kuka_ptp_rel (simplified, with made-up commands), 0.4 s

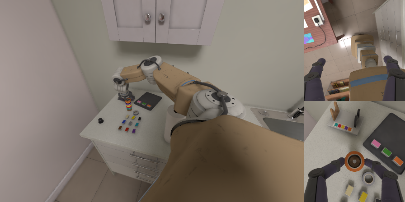R joints 92 42 -116 58 -59 -16 -108, 539 -553 103, 31 -43 -85, -80 -60 0, 39, tips 0 -28 146, 0 28 146. L joints 158 13 -115 95 -83 64 -110, 304 166 456, 0 0 -100, 0 -100 0, 126, tips 0 75 146, 0 -74 147. Torso joints 639. Base. Head -61 38. Camera 58 -77 611, 38 -68 -62, -87 -49 0

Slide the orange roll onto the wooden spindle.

R: PTP_REL {A1 -1.00, A2 -0.51, A3 -0.10, A4 -0.98, A5 0.92, A6 0.13, A7 -0.15}
R: GRIP(40.8)
R: SET_thumb({thumb_x 0.0, thumb_y -10.9, thumb_z 2.1})
R: SET_index({index_x 0.0, index_y 15.5, index_z 3.2})
